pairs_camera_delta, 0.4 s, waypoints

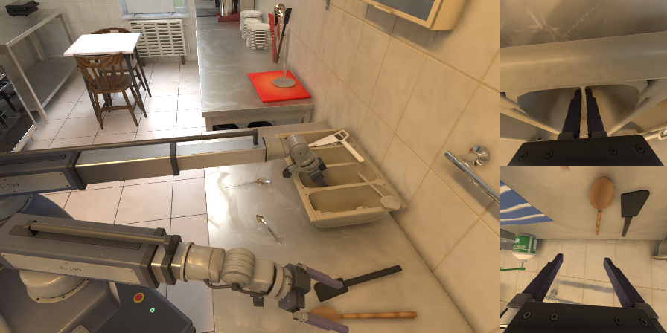R 189 296 584, 89 41 20, 13 -65 75, 80. L 271 74 985, 54 57 62, -17 -65 74, 9. Camera 1604, 1 -76 -66

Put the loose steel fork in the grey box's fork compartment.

R: position x=-5 y=-8 z=+13 rotation rx=+0.0 ry=+1.8 rz=+2.1 grip=-38 | L: position x=-2 y=-2 z=-2 rotation rx=+0.3 ry=+0.9 rz=-1.1 grip=+15
